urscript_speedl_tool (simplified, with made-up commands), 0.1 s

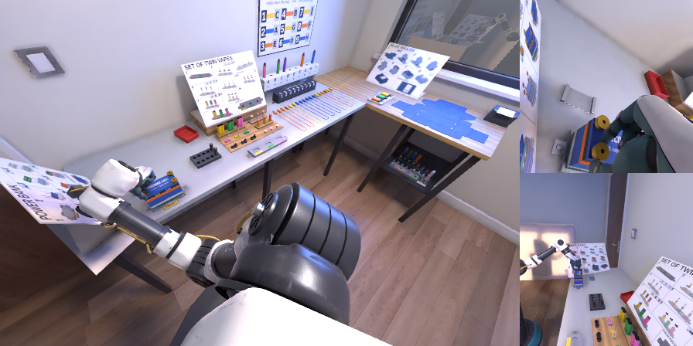R -382 543 389, 1 100 4, -41 -3 91, 12, tips 16 28 125, 15 65 125, 7 45 71, -10 42 63, -21 41 56. Base. Head -69 47. Camera 647, 3 74 67, 100 -3 0

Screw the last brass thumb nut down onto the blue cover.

speedl(in_tool([0.000, 0.000, 0.000, 0.00, 0.00, 0.00]), a=5)
rq_move(217)
set_thumb([-0.064, 0.015, 0.000])
set_index([0.059, -0.022, -0.001])
set_middle([0.000, 0.000, 0.000])
set_ring([0.000, 0.000, 0.000])
set_little([0.000, 0.000, 0.000])
set_base([0.000, 0.000, 0.00])
set_head([0.00, 0.00])
